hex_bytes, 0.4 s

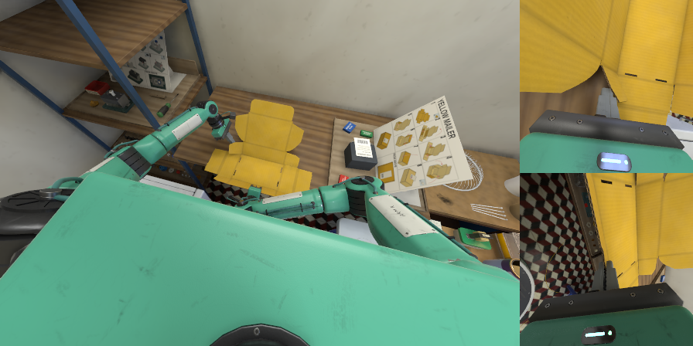R -10 732 304, 18 70 69, 20 -72 67, 2. L -142 710 570, 40 91 -11, -26 0 -97, 0. Base. Head 15 61. Camera 777, 0 88 48, 100 0 0

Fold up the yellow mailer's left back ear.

800800800800800800FFFA209778C18057FA7FFFF4800800800800800
